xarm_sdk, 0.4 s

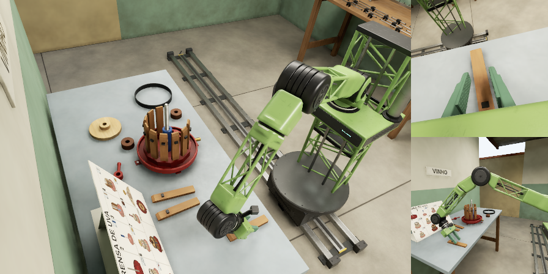R 833 247 828, -71 4 -71, 6 100 -1, 39. Base. Camera 1349 596 1819, -44 -57 -70, -83 56 7
arm.set_servo_cartesian([833.2, 246.9, 827.6, -179.6, -45.0, 176.0])
arm.set_gripper_position(316)
base.move(0.0, 0.0, 0.0)

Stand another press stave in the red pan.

arm.set_servo_cartesian([828.5, 246.5, 810.9, -179.5, -45.0, 176.0])
base.move(-0.1, -0.2, 0.0)
